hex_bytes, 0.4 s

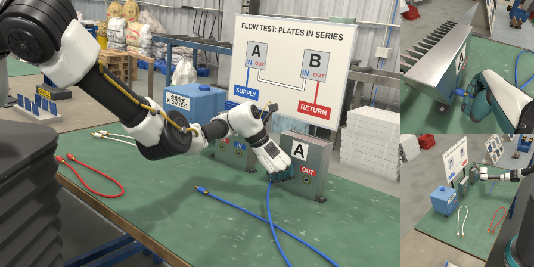R 266 481 1040, 20 89 42, 70 17 -70, 0, tips 17 35 106, 19 57 107, 7 44 67, -10 41 59, -22 41 54. Base. Camera 1347, 2 33 94, 100 -7 0

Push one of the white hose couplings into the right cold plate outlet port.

7FE7FD7FB800800800D7C8047CD8007FC82F7FD8008028308018038337FE7FF8187FD803800
